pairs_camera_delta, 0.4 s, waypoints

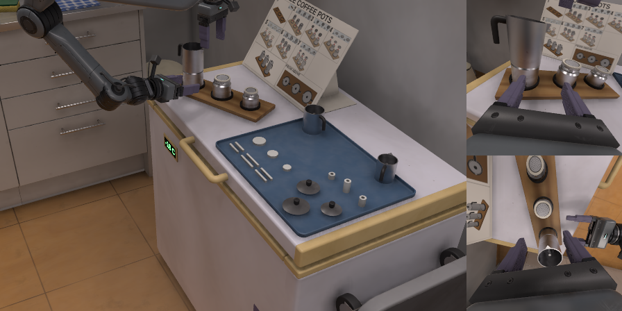R -64 -362 1850, -3 82 57, -56 46 -69, 73. L -147 -229 1892, 69 -19 70, 70 42 -58, 72. Base. Camera 951, 3 -82 -57

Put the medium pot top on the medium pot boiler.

R: position x=+89 y=+45 z=-40 rotation rx=+1.2 ry=-39.8 rz=-27.0 grip=+1 | L: position x=+50 y=+22 z=-28 rotation rx=-0.1 ry=-0.6 rz=-0.5 | base forward=+0 left=+0 turn_left=+0.0
